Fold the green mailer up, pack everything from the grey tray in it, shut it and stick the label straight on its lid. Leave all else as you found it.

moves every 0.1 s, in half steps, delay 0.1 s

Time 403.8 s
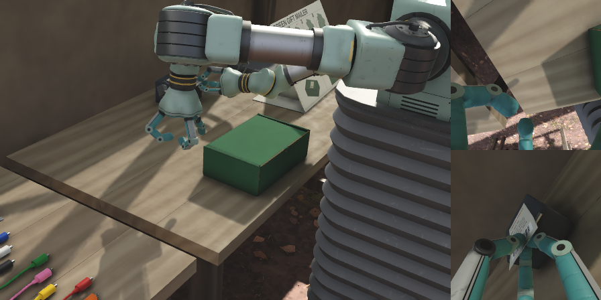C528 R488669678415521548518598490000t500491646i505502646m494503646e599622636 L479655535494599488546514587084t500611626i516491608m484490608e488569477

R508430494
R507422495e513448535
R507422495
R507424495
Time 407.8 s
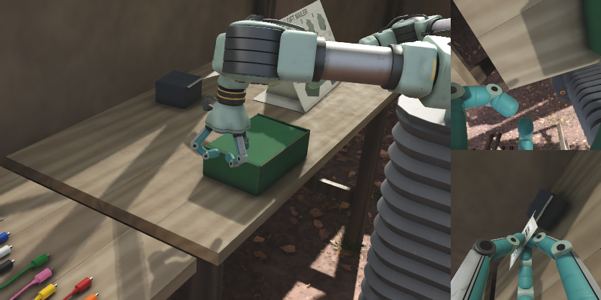C528 R518649651415521549518598490000t500491646i505502646m494503646e632609629 L504655519494599488545514588084t500611626i516491608m484490608e515569460

R533494379500508500500 L487502534
R534494378500508500500 L487500534
R533494379501508502500 L487500534501498502500
R533494379501508502500e485550464 L489500532503498500500
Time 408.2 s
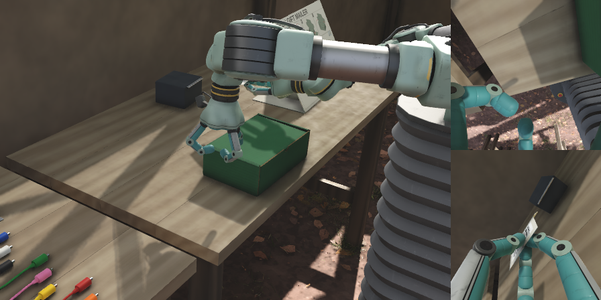C528 R523649630418521553518598489000t500491646i505502646m494503646e634615627 L502655525495599488544513589084t500611626i516491608m484490608e515571466

R533494379501508502500e480552458 L489502532503496500500
R533494379500506500500 L487502534
R533494379500506500500 L487502534500496500500
R532496382500508500500 L487502534
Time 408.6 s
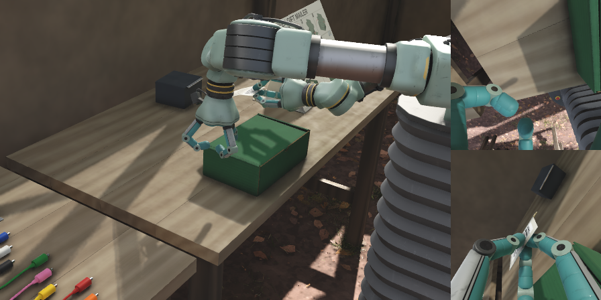C528 R529648609420521556517598488000t500491646i505502646m494503646e632624620 L499656531495599489542512590084t500611626i516491608m484490608e515572472

R534494381501508502500 L489500532502498499500
R534496381501508502500 L489500532503498500500
R533496387501508502500 L487500534503498500500
R530502396500508500500 L488502535
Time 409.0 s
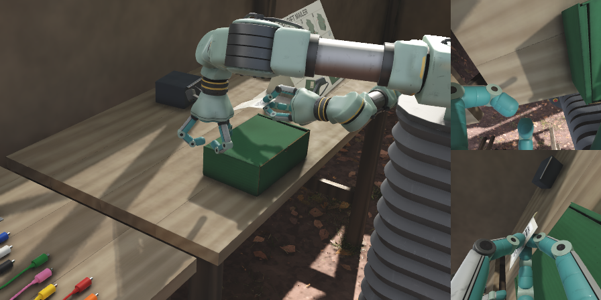C528 R535648588422521560517598487000t500491646i505502646m494503646e628637607 L497657537495599490541511591084t500611626i516491608m484490608e516573478

R522514423 L488502535502496499500
R515526452e492524461 L489502532
R508524480 L493500522
L498498511
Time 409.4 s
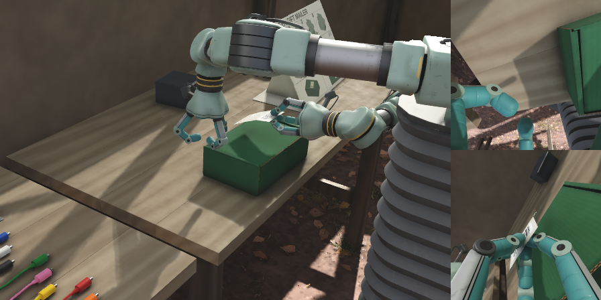C528 R538651575424521562517598487000t500491646i505502646m494503646e627646594 L494658543496599491539510591084t500611626i516491608m484490608e518575485

hold
hold
hold
hold
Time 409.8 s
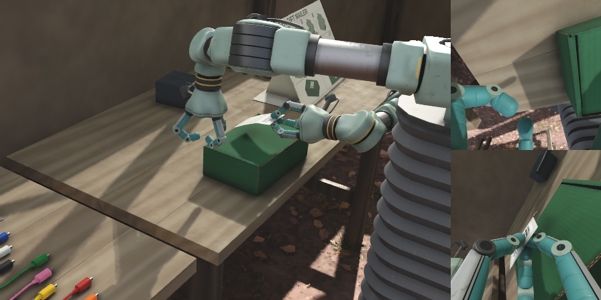C528 R538652575424521562516598487000t500491646i505502646m494503646e627646593 L494658544496599491539510591084t500611626i516491608m484490608e518576486

hold
hold
R503500500 L504496502
R503498500
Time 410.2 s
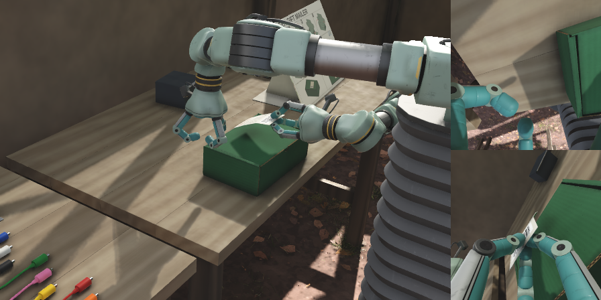C528 R538652575424521562516598487000t500491646i505502646m494503646e627646593 L494658544496599491539510591084t500611626i516491608m484490608e518576486

R503498500
hold
L503498498
hold
R501502502 L516498508
R501510502500498500500 L540498528500496500500
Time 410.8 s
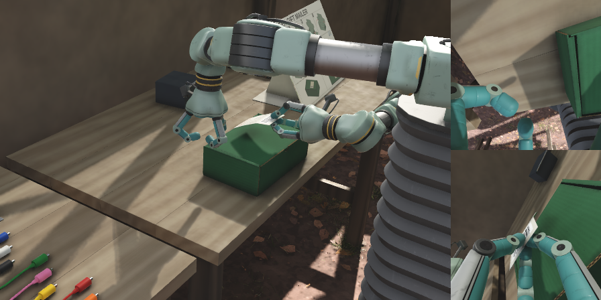C528 R538652575424521562516598487000t500491646i505502646m494503646e627646593 L494658544496599491539510591084t500611626i516491608m484490608e518576486

R501518504 L562500547500494500500
R502522506500496500500 L572500554500494500500
R502522503498498497500 L571502555498494501500
R504520502495498493500 L563506548
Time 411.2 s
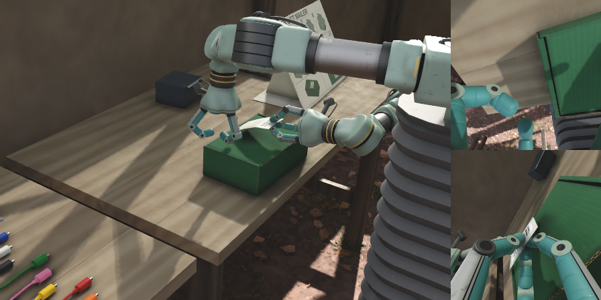C528 R538656576423521561517598487000t500491646i505502646m494503646e627646594 L503658552497599491537510593084t500611626i516491608m484490608e519576491

R505518497492498489500 L549514539500496500500
R507516495491500487500 L536522526
R505512497492500489500 L521526517
L510528508
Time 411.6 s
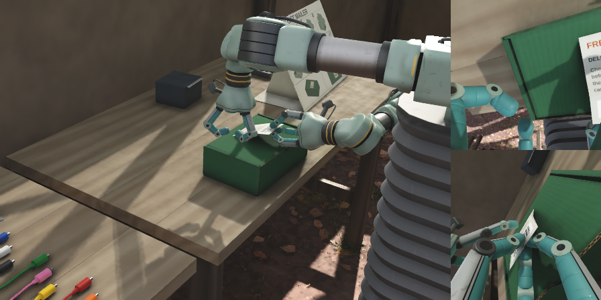C528 R539659576425529559523596483000t500491646i505502646m494503646e628647595 L511661559497599490535510593084t500611626i516491608m484490608e522578498

R503502498 L504526502
L503524500501500502500
L503518498
L503510498
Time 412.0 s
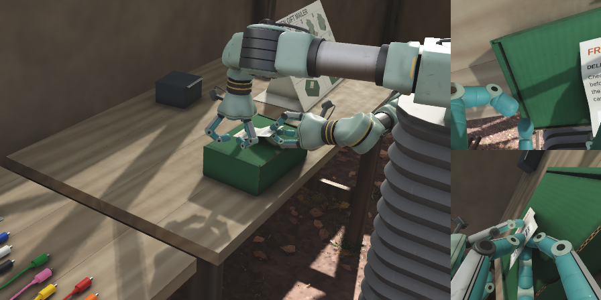C528 R539660576425531559525595482000t500491646i505502646m494503646e628647594 L512666560496599490534510593084t500611626i516491608m484490608e523581500

hold
hold
hold
Rt500495499 Lt500499501
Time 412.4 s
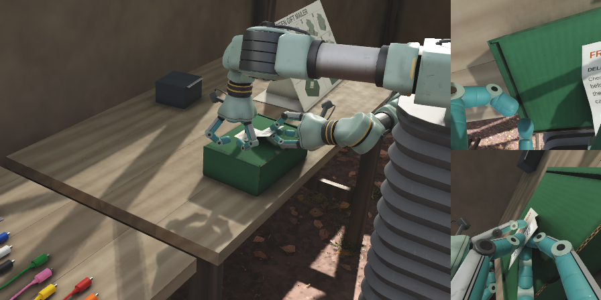C528 R539660576425531559525595482000t500491646i505503646m494503646e628647594 L512667559496600491534510593084t500612626i516491608m484490608e523582499

Lt500499502
Rt500495499 Lt500498502
Rt500495499
Rt500495499
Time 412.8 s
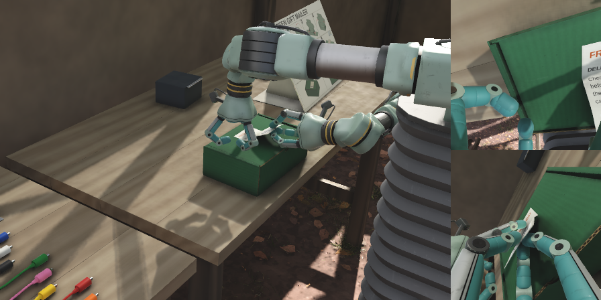C528 R539660576425531559525595482002t500484646i505499645m494499645e628647594 L512667559496600491535509593084t500612626i516491608m484490608e523582499

Rt500495499 Lt500497501
Rt500494499 Lt500497502
R502498499t500492500 Lt500497502
Rt500490501 Lt500499502
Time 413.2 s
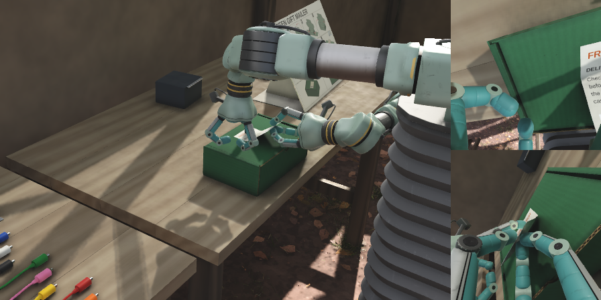C528 R539660575425531559525595482008t500477644i505497644m494497644e628647594 L512667560496600491534509593083t500610627i516491608m484490608e523582499

Rt500491502 Lt500500501
Lt500501500
Rt500497501 Lt500501499
Lt500501499
R504498499
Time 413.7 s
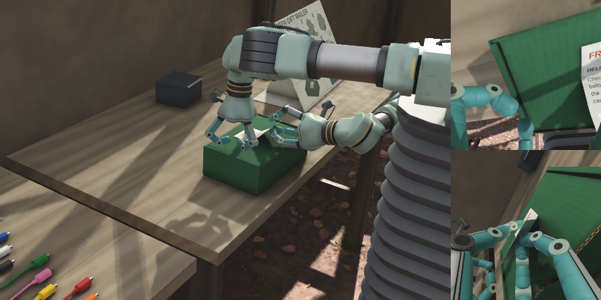C528 R539660575425531559525595482014t500467647i505497644m494497644e628647594 L512667559496600491534509593084t500612626i516491608m484490608e523583499

R511496495 Lt500499500
R522496487 Lt500499501
R536492475
R550490470 Lt500499501
